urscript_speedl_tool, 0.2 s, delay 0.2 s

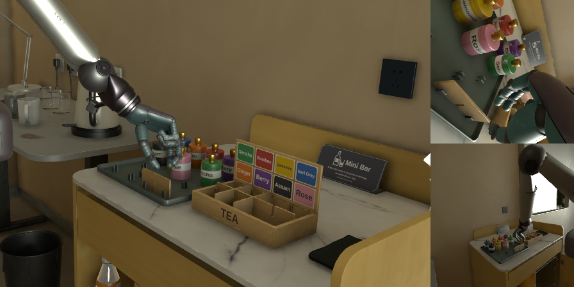R -97 335 1086, 33 87 -38, 75 0 66, 27, tips 15 26 124, 24 68 126, 6 68 125, -10 40 66, -21 39 59. Base. Camera 417, 1 25 97, 100 -5 0

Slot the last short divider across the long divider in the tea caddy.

speedl(in_tool([0.043, -0.001, 0.074, 0.00, 0.00, 0.00]), a=5)
rq_move(211)
set_thumb([0.000, 0.012, 0.000])
set_index([0.000, -0.015, 0.000])
set_middle([0.000, -0.010, 0.000])
set_ring([0.000, 0.000, 0.000])
set_little([0.000, 0.000, 0.000])
set_base([0.000, 0.000, 0.00])
